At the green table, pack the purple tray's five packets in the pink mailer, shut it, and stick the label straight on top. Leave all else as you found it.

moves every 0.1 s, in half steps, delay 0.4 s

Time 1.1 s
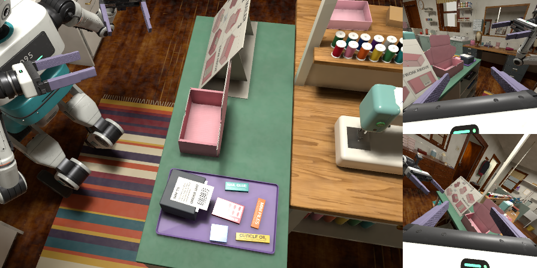C559 R417668409583520552556465425128e353720341 L434700473528520406407479469127e384755544

hold
B504500504
B514500513
B528501525
L503502499 B541501537
R504502500 B551502546
B557503552
B561503555
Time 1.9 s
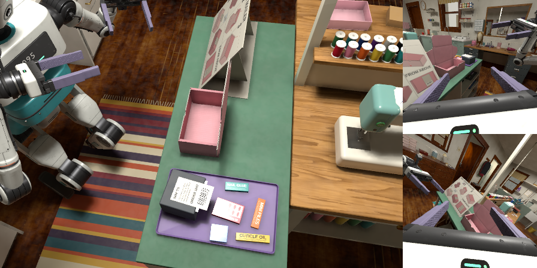C559 R421667410582520554557464426128e357720340 L437700474530519407408479466127e384755543

R501500503 L501500503 B561503556
B557503553
B550503547
B541502538
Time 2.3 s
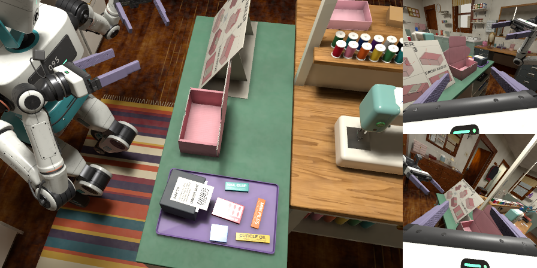C559 R447668413573520565567465435128e390720335 L453700479543520412414479453127e390755541

L498500499 B529501527
B515500514
R496498498 L499498497
hold
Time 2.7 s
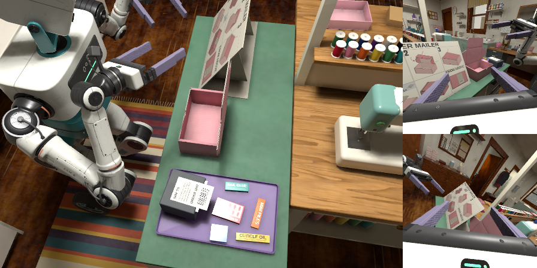C559 R474668422562521576577465446128e430720336 L469700487556520420422479441127e398755538

L498500499
hold
hold
hold
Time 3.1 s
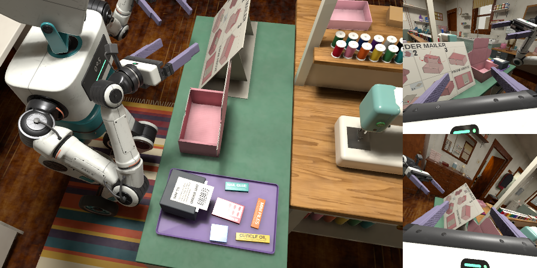C559 R480667424559520578579465449128e444720337 L473700489559520422425479438127e401755538

Le510504494
Le530512482
Le546516475
Le551516473
Le551512473
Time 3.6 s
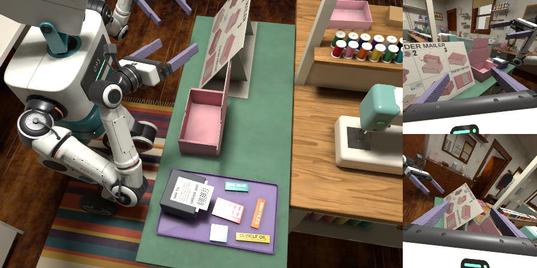C559 R480668424560520578579465449128e443720337 L473700489559520422424479438127e401755538

R500502491499500502460 L508498498502498501460e549506481
R506514464497500505460 L533496486504494505460e540490506
R511526433494500511460 L559494475508490507460e533472532
R515536410491500516500 L576490466511486508500e537452550
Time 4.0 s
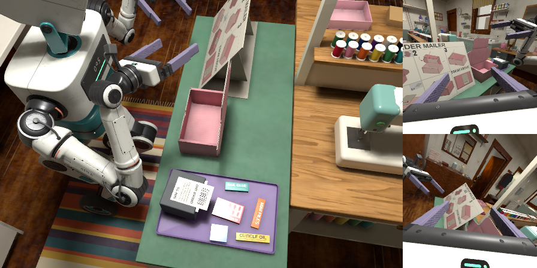C559 R480668424560520578579465449128e443720337 L473700489559519422424479438127e409758533

R517544402489500517460 L584488459514482512500e546434562
R516546399489500517500 L585490449516478513460e560414565
R516546404489500517500 L574494445516478513460e566404559
R513540418492500514500 L551498448515480510461e558404548
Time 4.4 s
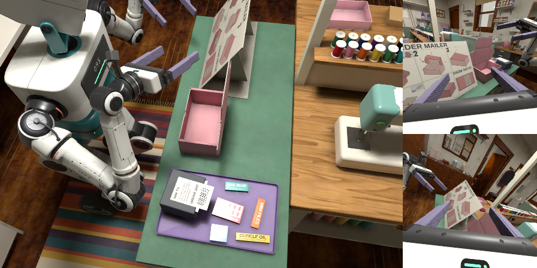C559 R481670417559524577580467450109e440722333 L480700486561524425428479435127e418756534

R511534431493500512500 L535502453511482508500
R510532435492500511500 L525504454511484508500
R510530440492500511500 L516510454510484510500e554412509
R509528441494500511500 L509514455509486509500e564440478
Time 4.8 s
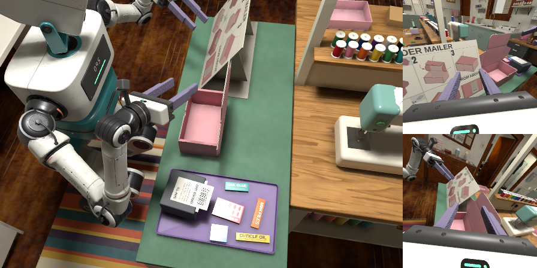C559 R484680395554538575584473453069e431725323 L497698475567539437440480423047e431738547

R509528441494500511500 L503516454509486509500e581472448
R511534431492500511500e466482466 L493522442510486510500
R513542414490500515500e452468451 L482532424514484512500e607468396
R513544400489502517500e458464456 L472540418515482510500e592444398
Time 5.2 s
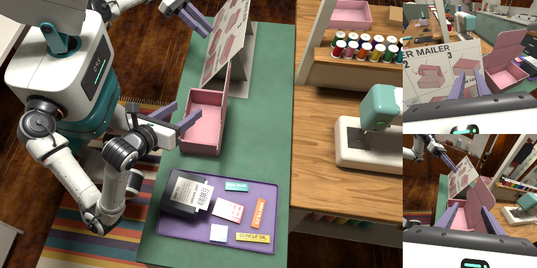C559 R486687381550546573586478454069e425725318 L503699466571550451452484414028e443717552

R514546398489500517500e465462465 L463546423513484509500e571432407
R513548400489500517500e471460470 L457552429512486511500e558432406
R514548398489500517500e479456475 L454558434511484513500e543434400
R514548398489500517500e489454483 L459552446512484511500e532442408
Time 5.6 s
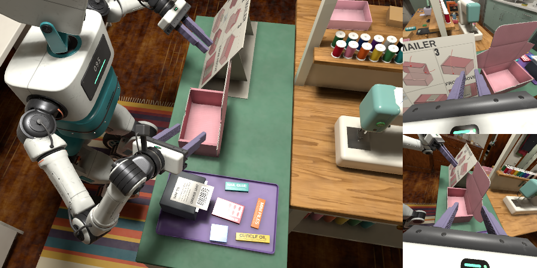C559 R489695365545554571588484456069e418721311 L501705453572559463463488408028e463711536

R516546399489502517500e501454489 L471542466512486511500e522454426
R514542407490502515500e507456495 L485526482509490509500e510470457
R511536422491502513500e513462500 L494512494503496506500
R507524449493502508500e509474500 L498502499
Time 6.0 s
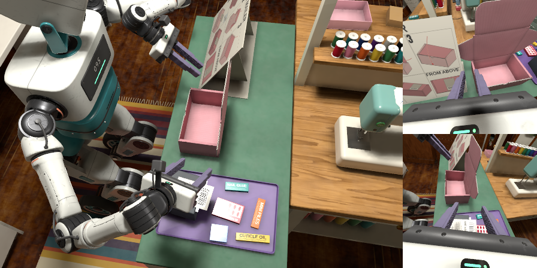C559 R492705343537565566590492457069e412712304 L493715437571567479476495403028e476696514

R503510481
R501502498497500501500
hold
R502500501
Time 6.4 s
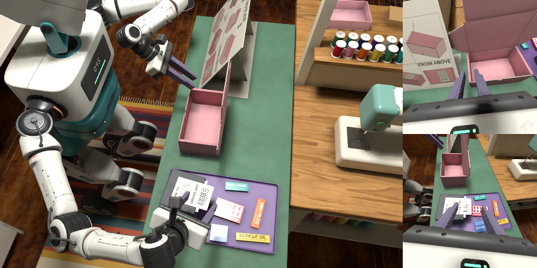C559 R494714323529573562590500457069e413703303 L489721432569572489484501401028e479689503

hold
hold
L502504501
L512518500e499498515
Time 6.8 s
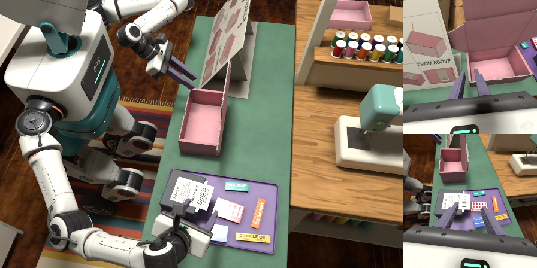C559 R495715320528574561590500457069e414701303 L489721432568572489483500401028e479689503

L522536501e496494525
L528542499e495488527
L529542497e494488519
L528538495e496488516
L523534495e497490510
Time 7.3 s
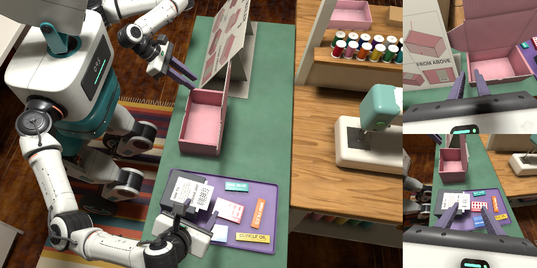C559 R495715320529574561590500457069e414701303 L490723432568572489483500401028e479689504

L515520497e498492508
hold
hold
hold
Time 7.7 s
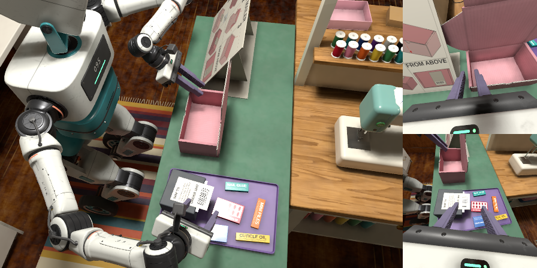C559 R495715320529574561590500457069e414701303 L496732431568572489484500401028e478687509

hold
hold
L497500501
hold
hold
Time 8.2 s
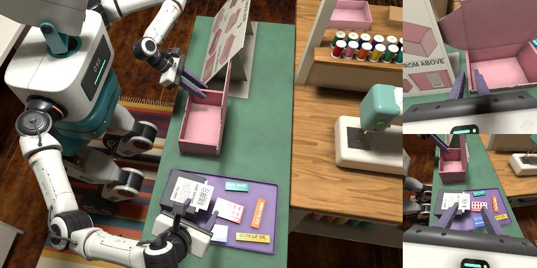C559 R495715320529574561590500457069e414701303 L498735431568572489483500401028e477686509

hold
L501500498500500500472
hold
L500500500
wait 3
